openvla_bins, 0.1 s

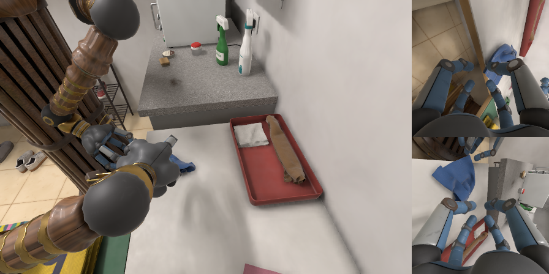R -129 53 534, -4 -13 99, 63 -77 -7, 34, tips 0 -27 179, 27 0 179, 0 27 179, -27 0 179. L -293 80 740, 77 55 31, 59 -80 -4, 49, tips 0 34 179, 35 0 179, 0 -35 179, -35 0 179. Base. Camera 1419, -5 -68 -74

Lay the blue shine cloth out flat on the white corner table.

128 128 128 128 128 128 44 128 128 128 128 128 128 128 128 128 128 128 128 130 129 128 128 128 128 65 128 128 128 128 128 128 128 128 128 128 128 128 128 128 128
